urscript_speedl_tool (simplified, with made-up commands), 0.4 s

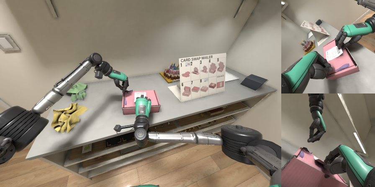R 4 397 386, 4 57 82, 2 -82 57, 0, tips 16 41 124, 22 51 125, 4 53 125, -13 48 122, -27 51 109. L -103 364 446, 3 100 1, -96 3 -27, 0, tips 14 -55 119, 22 -47 124, 4 -50 125, -13 -51 121, -28 -53 109. Base. Head -6 33. Camera 492, 1 66 75, 100 -1 0

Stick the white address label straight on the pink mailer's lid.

right: speedl(in_tool([-0.007, -0.001, 0.000, 0.00, 0.10, -0.07]), a=5)
right: rq_move(255)
right: set_thumb([0.000, 0.000, 0.000])
right: set_index([0.000, 0.000, 0.000])
right: set_middle([0.000, 0.000, 0.000])
right: set_ring([0.000, 0.000, 0.000])
right: set_little([0.000, 0.000, 0.000])
left: speedl(in_tool([0.000, 0.000, 0.000, 0.00, 0.00, 0.00]), a=5)
left: rq_move(255)
left: set_thumb([0.000, 0.000, 0.000])
left: set_index([0.000, 0.000, 0.000])
left: set_middle([0.000, 0.000, 0.000])
left: set_ring([0.000, 0.000, 0.000])
left: set_little([0.000, 0.000, 0.000])
set_base([0.000, 0.000, 0.000])
set_head([0.00, 0.00])
